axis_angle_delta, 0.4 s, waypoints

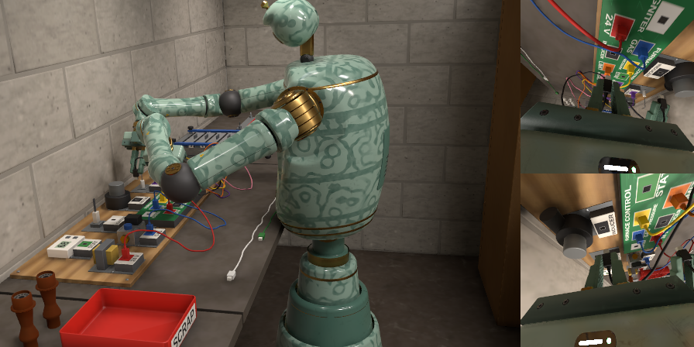R 602 -22 130, 1 57 -82, -100 2 0, 15. L 457 41 134, 1 -57 -82, 100 -1 1, 15. Base. Camera -133 1532 641, 20 -93 -31, -98 -20 -4

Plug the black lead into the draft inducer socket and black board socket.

right position: 0.3 0.3 -4.1; gripper: 0.0
left position: 0.5 -0.2 -4.2; gripper: 0.0
base: 0.0 0.0 0.0
